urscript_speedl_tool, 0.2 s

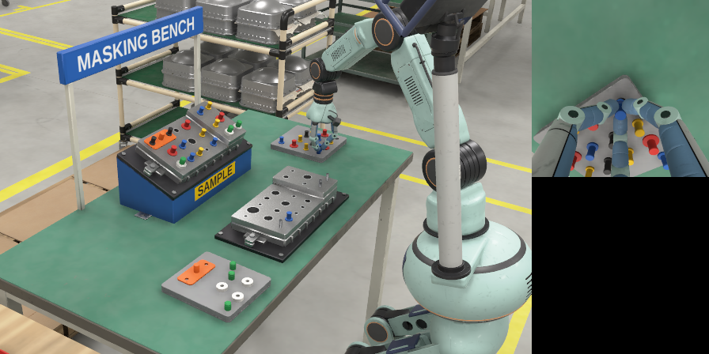R 202 904 1948, 0 100 -1, -100 0 8, 7, tips 0 -11 146, 10 5 147, -11 6 146. Base. Camera 949, 2 46 89, 100 -4 0

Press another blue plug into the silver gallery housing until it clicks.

speedl(in_tool([0.023, 0.000, -0.138, 0.00, 0.00, 0.00]), a=5)
rq_move(255)
set_thumb([0.000, 0.000, 0.000])
set_index([0.000, 0.000, 0.000])
set_middle([0.000, 0.000, 0.000])
set_base([0.000, 0.000, 0.00])
